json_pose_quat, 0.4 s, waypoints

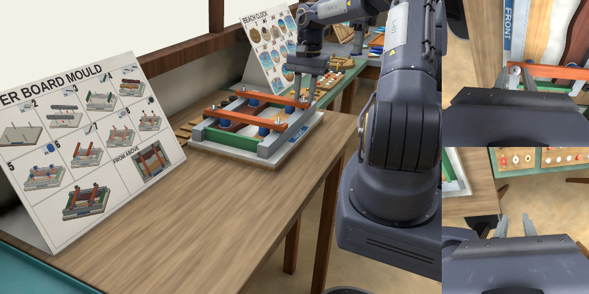R 301 -484 193, 0 0 -100, 0 -100 0, 31. L 373 -216 102, 0 4 -100, 100 1 0, 31. Base. Camera 5 892 515, 45 -77 -45, -86 -50 0
{"right": {"position": [0.301, -0.484, 0.193], "rotation": [0.001, -1.000, 0.002, -0.002], "gripper": 0.031}, "left": {"position": [0.373, -0.216, 0.102], "rotation": [0.016, -0.705, -0.709, -0.015], "gripper": 0.031}, "base": [0.000, 0.000, 0.000]}

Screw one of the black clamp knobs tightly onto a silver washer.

{"right": {"position": [0.321, -0.466, 0.193], "rotation": [0.002, -0.998, -0.058, -0.001], "gripper": 0.040}, "left": {"position": [0.376, -0.202, 0.165], "rotation": [0.014, -0.717, -0.697, -0.015]}}
